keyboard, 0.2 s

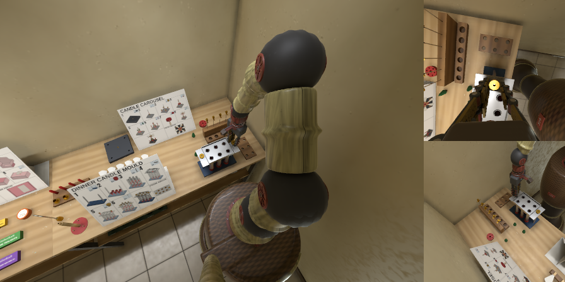R 122 827 476, 0 100 1, 60 0 -80, 26. Base. Camera 1846, 0 87 50, 100 0 0

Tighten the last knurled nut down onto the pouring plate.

> a1 w2 e26 x6
